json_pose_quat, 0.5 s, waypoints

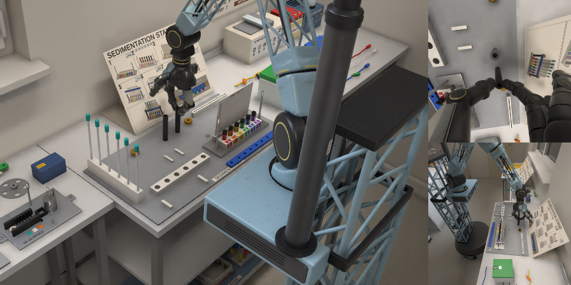R 655 -192 894, 5 -1 -100, 98 -18 5, 11, tips 0 -19 175, 30 111 168, 0 15 178, -30 111 168. Camera -419 969 1952, 49 -63 -60, -76 -65 6
{"arm": {"position": [0.655, -0.192, 0.894], "rotation": [0.020, 0.768, 0.640, 0.019], "gripper": 0.011, "thumb": [0.000, -0.019, 0.175], "index": [0.030, 0.111, 0.168], "middle": [0.000, 0.015, 0.178], "ring": [-0.030, 0.111, 0.168]}}

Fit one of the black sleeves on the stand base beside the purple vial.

{"arm": {"position": [0.645, -0.206, 0.945], "gripper": 0.000, "thumb": [0.000, -0.009, 0.171], "index": [0.030, 0.096, 0.176], "middle": [0.000, -0.002, 0.170], "ring": [-0.030, 0.098, 0.175]}}
